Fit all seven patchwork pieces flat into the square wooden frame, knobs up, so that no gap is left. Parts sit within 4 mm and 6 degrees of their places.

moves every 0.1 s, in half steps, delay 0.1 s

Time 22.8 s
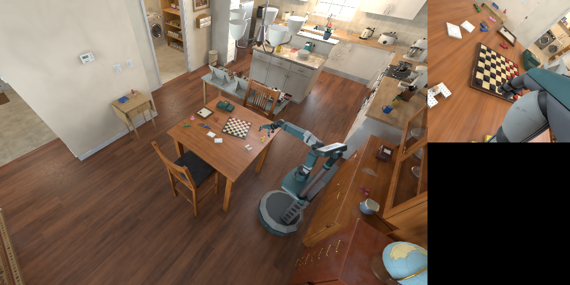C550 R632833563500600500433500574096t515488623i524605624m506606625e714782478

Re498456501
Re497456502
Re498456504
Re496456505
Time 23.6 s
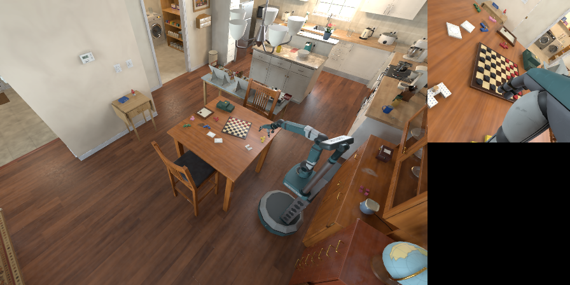C550 R632833563500600500433500574096t515488623i524605624m506606625e713764480

Re493458507
Re492458510
Re490458511
Re490458511
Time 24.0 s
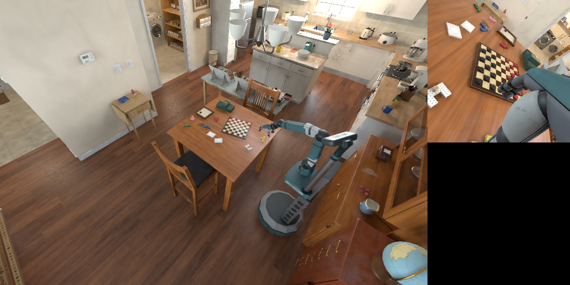C550 R632833563500600500433500574096t515488623i524605624m506606625e711755481

Re490458511
Re489458512
Re487458513
Re487458513
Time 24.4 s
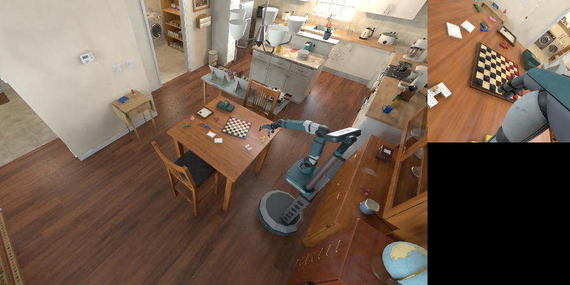C550 R632833563500600500433500574096t515488623i524605624m506606625e709746484

Re486460516
Re486460516
Re486464516
Re487470513
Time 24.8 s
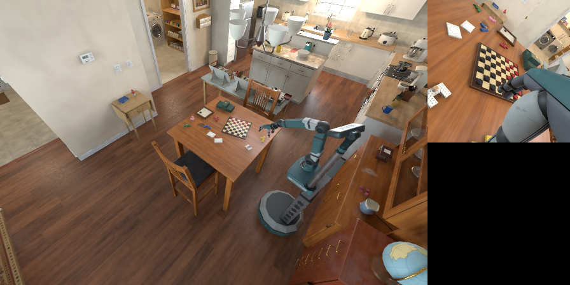C550 R632833563500600500433500574096t515488623i524605624m506606625e706738487

Re489474512
R500498500e490476511
Re490478511
Re492480510
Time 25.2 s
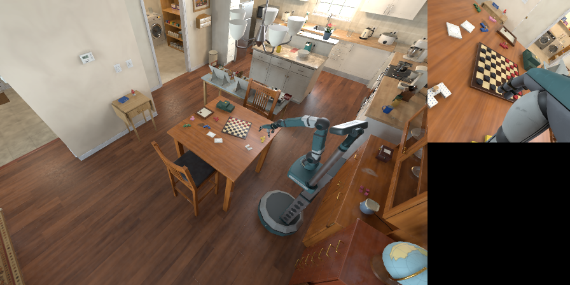C550 R632833563500600500433500574096t515488623i524605624m506606625e704732490

Re492482510
hold
Re494488506
hold
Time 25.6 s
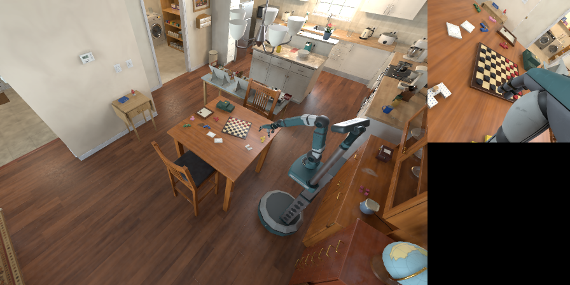C550 R632834563500600500433500574096t515488623i524605624m506606625e702728491

Re496490505
hold
hold
hold
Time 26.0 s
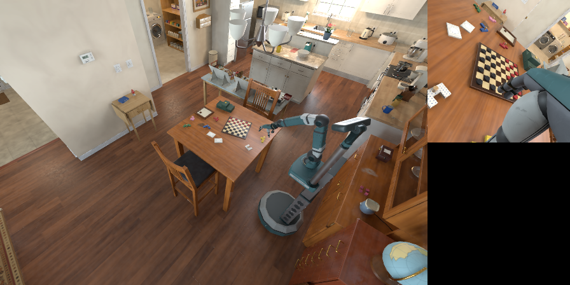C550 R632833563500600500433500574096t515488623i524605624m506606625e701727492

hold
R510496515500504500500t500506501i500491501m500493500
R520496532500508500500t500511501i500485501m500488500
R537496555500514500500t500514501i500486501m500488500
R551498576500520500500t500513500i500489500m500488500
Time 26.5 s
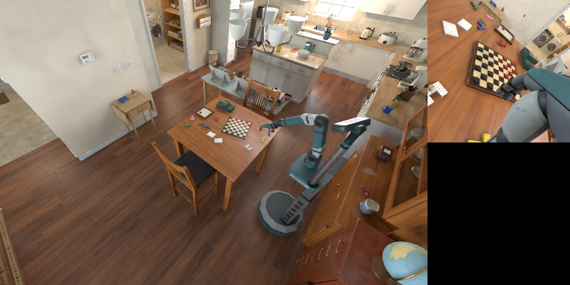C550 R634833565500600500435500576089t515494624i524596626m506600625e701727493

R560502590500522500500t500512500i500489500m500488500
R564508597500522500500t500512500i500490500m500488500
R568510599502522499500t500513500i500489500m501488500
R570512598502522499500t500511500i500488500m501488500
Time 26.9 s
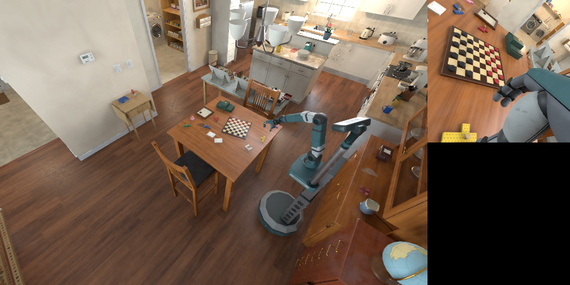C550 R645833582500600499447501585059t515509624i524582626m506585625e701729500

R570514598502522499500t500510500i500488500m500488500
R567514597502520499500t500509500i500494500m500490500
R567516597502520499500t500504500i500496500m500495500
R569516596502518499500t500503500m500497500
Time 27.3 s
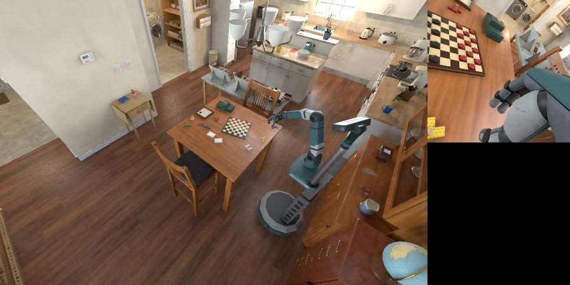C550 R658836602500600499461501592032t515522625i524569626m506570625e702733511

R569518596502518499500i500497499
R567518597503518501500t500507499i499495499m500495499
R566520596503516501500t500503499i500499499m500498499
R567522595502514499500t500501500i500501500m500501500
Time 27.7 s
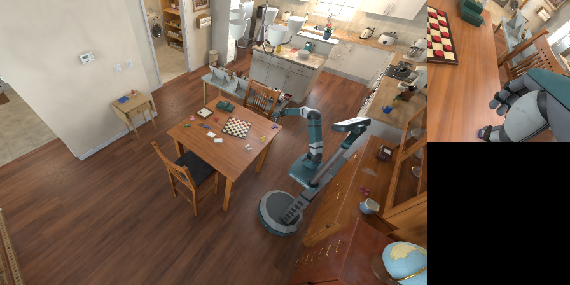C550 R671840622500600499473501596025t515526624i524565625m506566625e703740523

R564528589502514499500
R558534584502512499500m500501501
R544540562502508499500
R529544541503506501500
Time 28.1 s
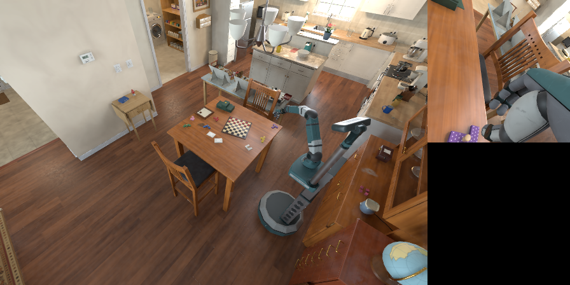C550 R684845640500600499482501598024t515527624i524566625m507567625e706750536

R515536519
R507524507
R503512501
R502506499500500500500
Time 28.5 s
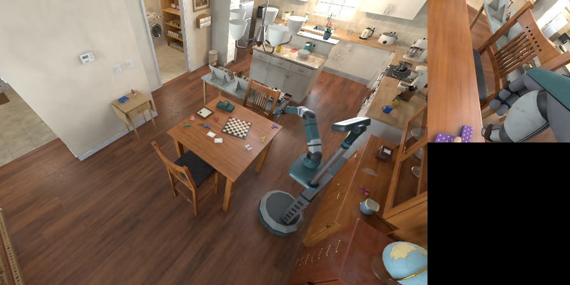C550 R687853645500600500485500599024t515527624i524566625m507567626e707756541

hold
hold
R500498500
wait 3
R499512498
R500528496
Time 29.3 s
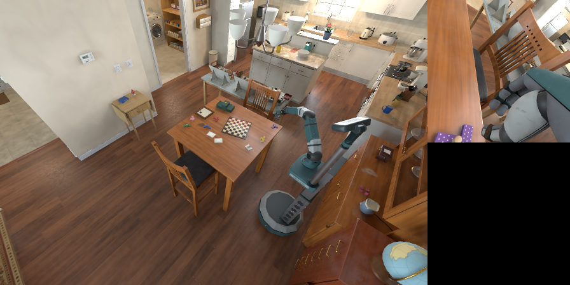C550 R688853645500600500485500599024t515527624i524566625m507567626e707757542

R500550488
R500566486
R501574483
R501570487
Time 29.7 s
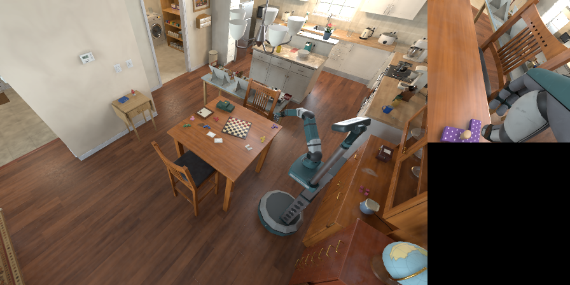C550 R688863643500600500485500599024t515527624i524566625m507567626e707760544

R501552490
R500532493
R500514496
hold
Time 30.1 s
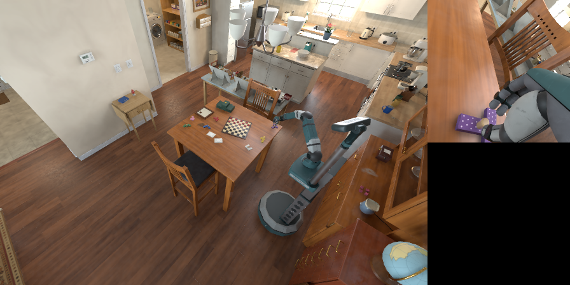C550 R688874641500600500485500599024t515527624i524566625m507566626e706764547

hold
hold
R500508500t500503499m500498499
R500516500t500506499i500499500m500497499
R500522500t500502500i500500501m500499500
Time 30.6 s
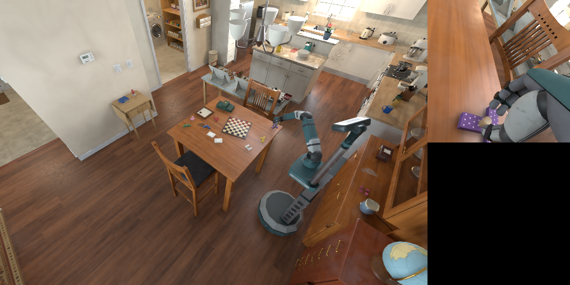C550 R688875641500600500485500599024t515527624i524566625m507566625e706765547

R500522500t500503500i500499500m500498500
R500514500t500499501i500498500m500500501
Rt500502499m500498499
Rt500499500m500501500
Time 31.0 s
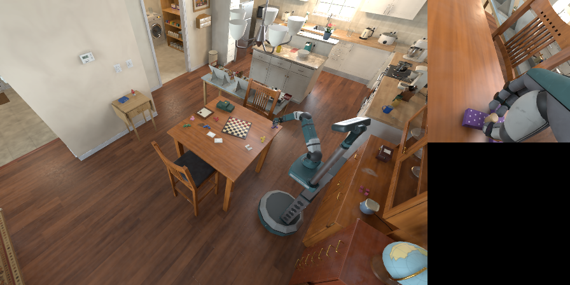C550 R688879641500600500485500599018t515531624i524565625m506564625e706767548

Rt500504500i500495500m500495500
Rt500502501
Rt500503500i500495500m500495500
Rt500504500i500495500m500495500
Rt500504500i500495500m500495500
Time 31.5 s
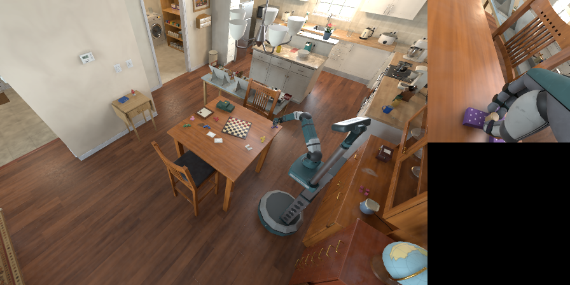C550 R688879641500600500485500599011t515533624i524560625m507559625e706767548

Rt500504500i500495500m500495500
Rt500501499i500499499m500499499
R500494500t500506498i499498499m500498498
R499488498i499499499
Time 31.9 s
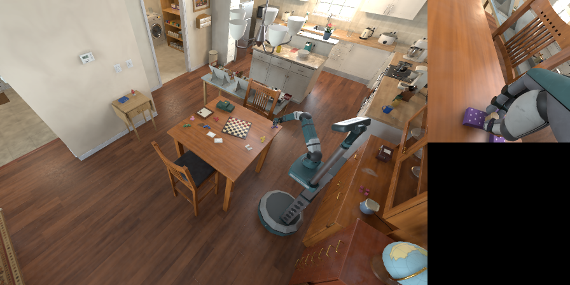C550 R688879641500600500485500599006t515535625i524556626m507556626e706767548

R493476485500498500500i499498499
R482464469500496500500m500497499
R468456449500492500500
R459456436500490500500
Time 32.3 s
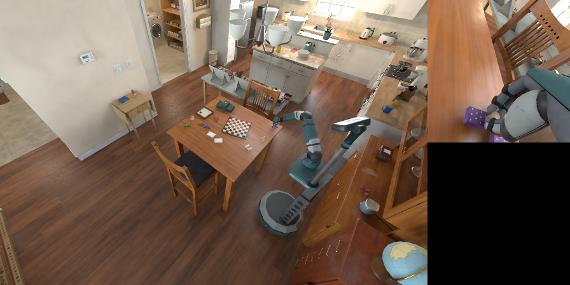C550 R686875638500600500484500599005t515536624i524556625m507556625e705763546

R455458426500490500500
R452458424497488499500
R452458424497488499500
R450460422498488501500
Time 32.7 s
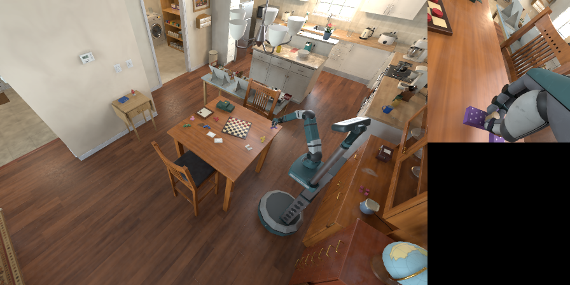C550 R677866624500600501476499597005t515536624i523556625m507556625e702751536

R450460422500486500500
R450462422499486498500
R448462422497486499500
R448462422498486501500
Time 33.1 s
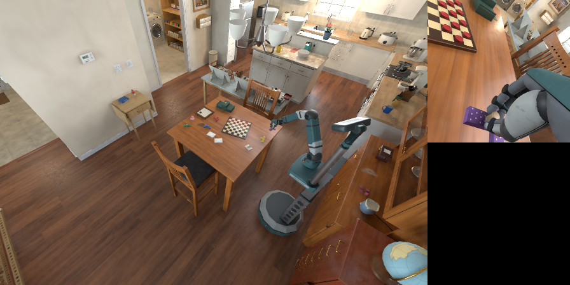C550 R668857608500600501467499594005t515536624i523556625m507556625e700741524

R448462422498484501500
R449462421497484499500
R449464421497482499500
R447464420500482500500
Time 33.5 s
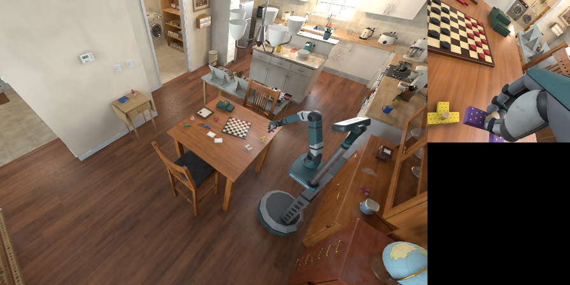C550 R658850592500600500457500590005t515536624i523556625m507556625e700734512

R447466420500482500500
R447466420498482501500
R447468420498480501500
R449472424498480501500
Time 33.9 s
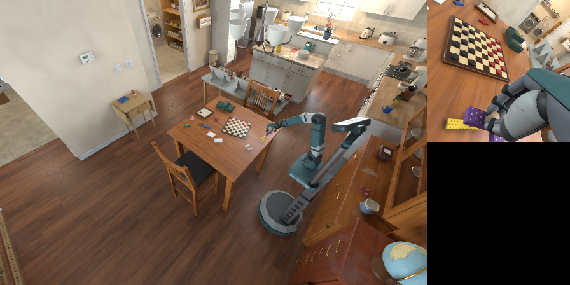C550 R648842576500600501445500584005t515536624i523556625m507556625e701729500

R459480436497484499500
R470486457497490499500
R482494479498494501500
R492498491
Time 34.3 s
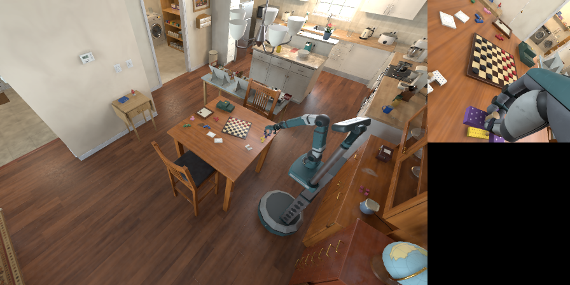C550 R640838563500600500436500577005t515536624i523556625m507556625e703726493

hold
hold
hold
hold
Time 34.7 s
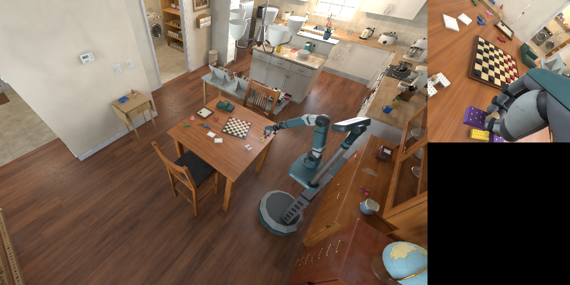C550 R639837562500600500436500577005t515536624i523556625m507556625e703726492

B500500498
B500500491
R500500500 B500500481
B500500471
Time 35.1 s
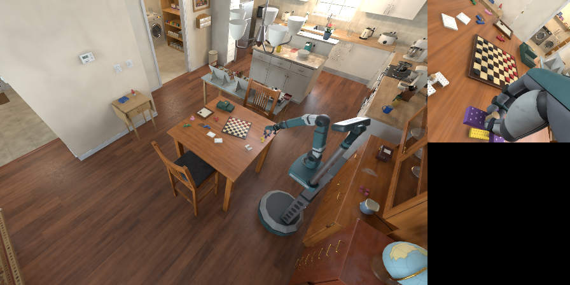C550 R640837564500600500437500578005t515536624i523556625m507556625e703726492

R501500502500500500500 B500500462
R501500502 B500500453
R501500502 B500500444
B500500437
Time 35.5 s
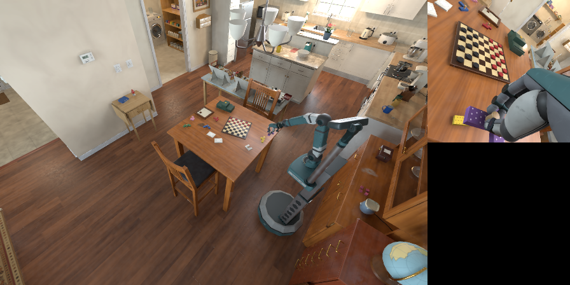C550 R652837573500600500446500584005t515536624i523556625m507556625e706726495

R503500501 B500500430
B500500425
B500500421
B500500418
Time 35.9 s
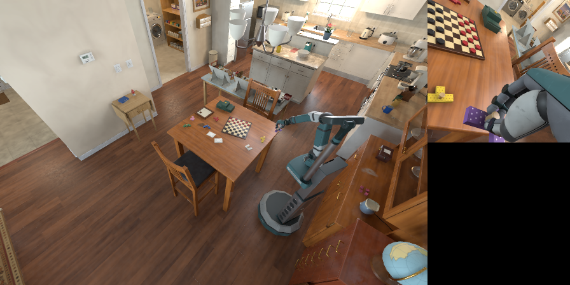C550 R677838586500600500465500594005t515536624i523556625m507556625e712726498

B500500416
B500500415
B500500416
B500500418
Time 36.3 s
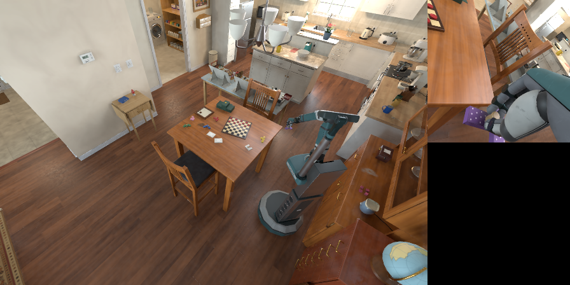C550 R708838595500600500489500599005t515536624i523556625m507556625e721726501

B500500421
B500500425
B500500430
B500500436
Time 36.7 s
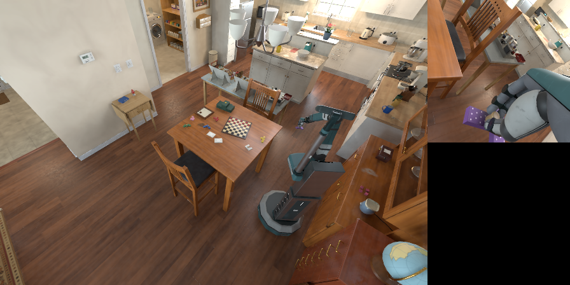C550 R738838596500600500511500599005t515536624i523556625m507556625e730726501

B500500444
B500500452
R500500500 B500500461
B500500470
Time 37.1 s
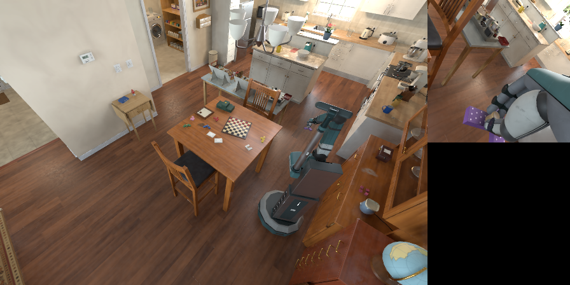C550 R759838592500600500527500596005t515536624i523556625m507556625e736726500

B500500480
R498498501 B500500490
hold
hold
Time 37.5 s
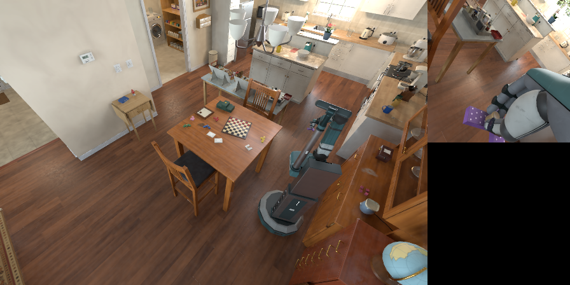C550 R765837591500600500531500595005t515536624i523556625m507556625e739726500

hold
hold
B500500503
B500500509
B500500515
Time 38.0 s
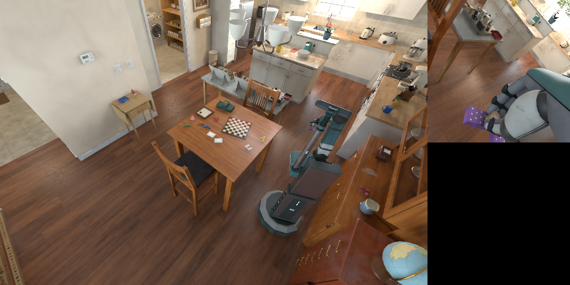C550 R764837591500600500531500595005t515536624i523556625m507556625e739726500

B500500521
R498500501 B500500527
B500500533
B500500537
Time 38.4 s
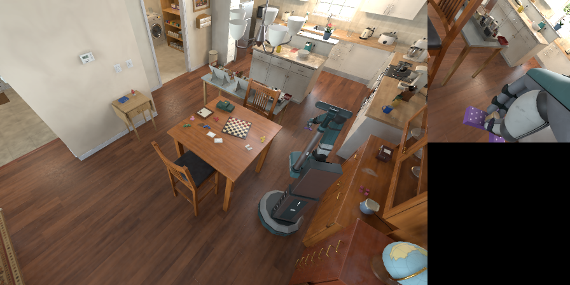C550 R756837593500600500524500597005t515536624i523556625m507556625e736726500

B500500542
B500500548
R499500498 B500500553
B500500557
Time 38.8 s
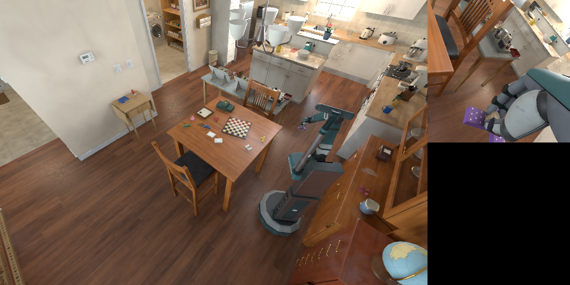C550 R739837596500600500512500599005t515536624i523556625m507556625e732726501

B500500561
B500500566
B500500570
R498498501 B500500573
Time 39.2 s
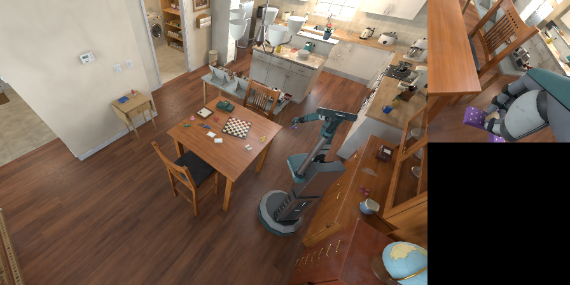C550 R714837596500600500494500600005t515536624i523556625m507556625e725726501

B500500576
B500500579
B500500582
R499500498 B500500584
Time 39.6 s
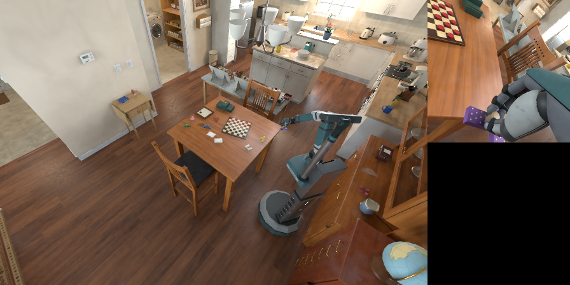C550 R685837590500600500472500596005t515536624i523556625m507556625e717726500

B500500586
B500500588
B500500589
B500500589
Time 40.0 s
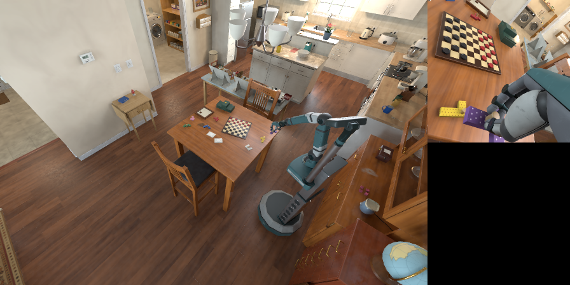C550 R655837575500600500449500586005t515536624i523556625m507556625e708726496

B500500590
B500500590
B500500590
B500500589
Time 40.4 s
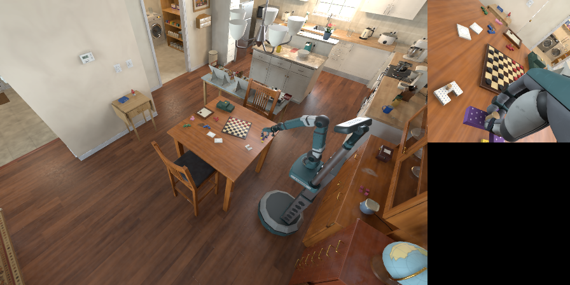C550 R629837553500600500428500570005t515536624i523556625m507556625e701726490

B500500588
B500500586
B500500584
B500500582
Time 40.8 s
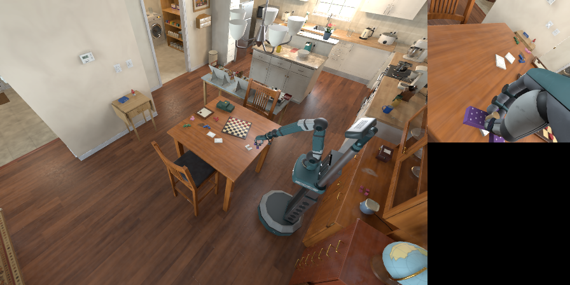C550 R609837525500600500413500549005t515536624i523556625m507556625e695726483

B500500580
R500500500 B500500577
B500500573
B500500569
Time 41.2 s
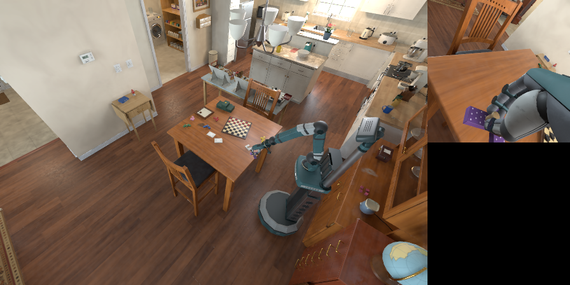C550 R598837496500600500404500528005t515536624i523556625m507556625e691726475

B500500565
B500500562
B500500558
R500500500 B500500553
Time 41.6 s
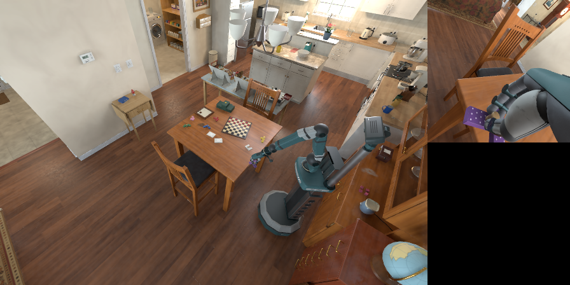C550 R595837472500600500400500510005t515536624i523556625m507556625e689726467

B500500548
R501500502 B500500542
B500500537
B500500531
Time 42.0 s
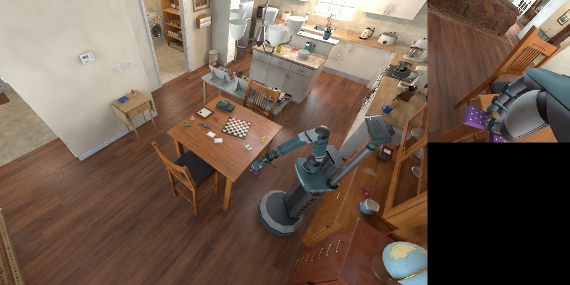C550 R595837454500600500400500496005t515536624i523556625m507556625e689726462

B500500526
B500500521
B500500515
R499500503 B500500509
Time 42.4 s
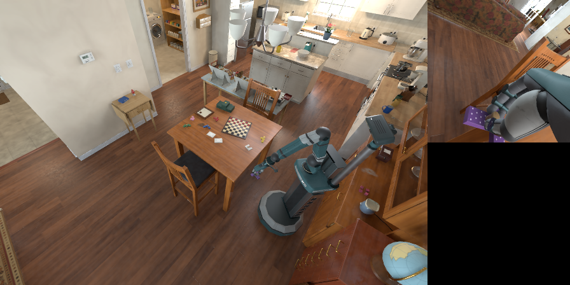C550 R596837445500600500401500489005t515536624i523556625m507556625e690726459

hold
hold
hold
B500500501
B500500506
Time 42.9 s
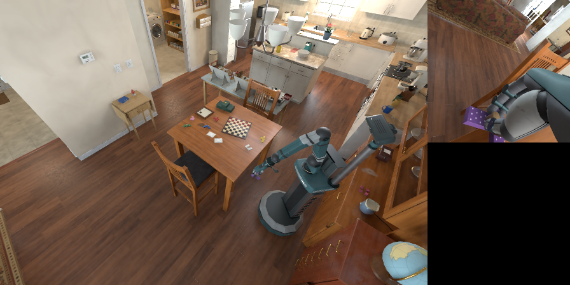C550 R596837444500600500401500488005t515536624i523556625m507556625e690726458

B500500514
B500500524
B500500535
B500500544
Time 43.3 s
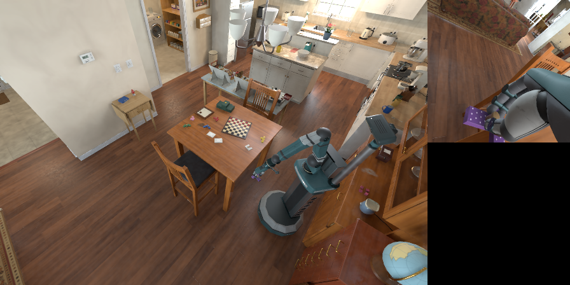C550 R597837439500600500401500485005t515536624i523556625m507556625e690726457

R502500499 B500500552
B500500560
R501500497 B500500567
B500500573
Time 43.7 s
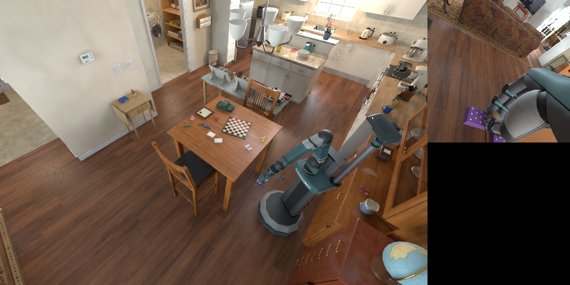C550 R602838420500600500405500470005t515536624i523556625m507556625e691726452

B500500577
B500500581
B500500583
B500500584
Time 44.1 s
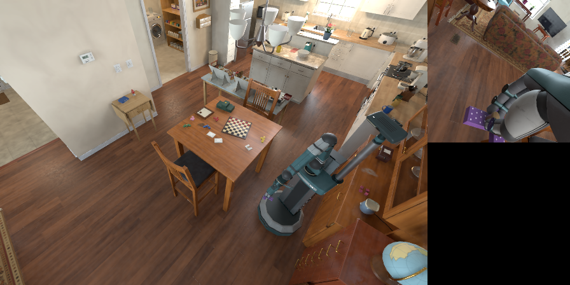C550 R614838393500600500413500450005t515536624i523556625m507556625e695726444

B500500584
B500500583
B500500581
B500500577
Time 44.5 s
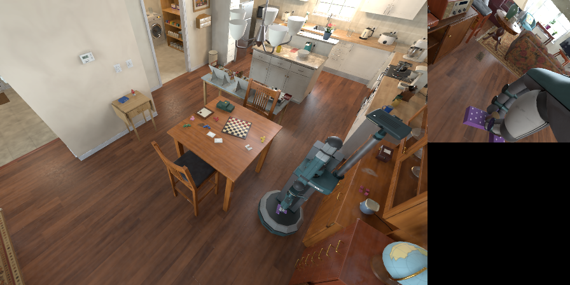C550 R635838368500600500428500431005t515536624i523556625m507556625e700726437

B500500572
B500500566
B500500559
B500500551
